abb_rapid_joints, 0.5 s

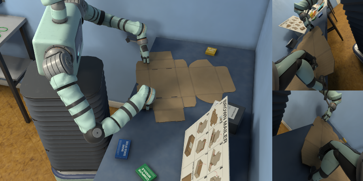R joints 28 39 -34 106 87 -80 -10, 417 -118 7, 0 0 -100, 26 97 0, 9, tips 11 11 92, 17 28 64, 5 37 62. L joints 17 50 -24 111 91 -76 -15, 399 211 9, 0 1 -100, -36 93 0, 10, tips 12 -10 92, 16 -28 64, 5 -37 62. Torso joints 259. Base. Camera 413 -1186 1173, -4 71 -70, 100 1 -4
T_ROB_R: MoveAbsJ [28.2,38.7,-33.6,105.9,86.5,-79.9,-9.9], vmax, fine, tool0;
T_ROB_R: g_MoveTo 9.2;
T_ROB_R: Set_thumb [11.3,10.6,91.7];
T_ROB_R: Set_index [16.7,28.0,64.0];
T_ROB_R: Set_middle [5.3,36.8,62.4];
T_ROB_L: MoveAbsJ [17.0,49.6,-23.9,111.0,91.4,-75.9,-15.0], vmax, fine, tool0;
T_ROB_L: g_MoveTo 9.6;
T_ROB_L: Set_thumb [12.1,-10.3,91.6];
T_ROB_L: Set_index [16.2,-28.0,63.8];
T_ROB_L: Set_middle [5.3,-36.9,62.4];
Set_torso [258.8];
Set_base [0.0,0.0,0.0];

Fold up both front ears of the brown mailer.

T_ROB_R: MoveAbsJ [33.7,39.2,-35.2,110.7,88.3,-83.7,0.3], vmax, fine, tool0;
T_ROB_R: g_MoveTo 7.2;
T_ROB_R: Set_thumb [13.2,13.4,90.5];
T_ROB_R: Set_index [16.7,27.9,64.0];
T_ROB_R: Set_middle [5.3,36.7,61.7];
T_ROB_L: MoveAbsJ [22.3,51.0,-25.4,116.4,92.5,-79.6,-4.4], vmax, fine, tool0;
T_ROB_L: g_MoveTo 7.3;
T_ROB_L: Set_thumb [13.2,-13.5,90.4];
T_ROB_L: Set_index [16.1,-28.0,63.7];
T_ROB_L: Set_middle [5.3,-36.9,62.7];
Set_base [-0.1,0.0,0.0];
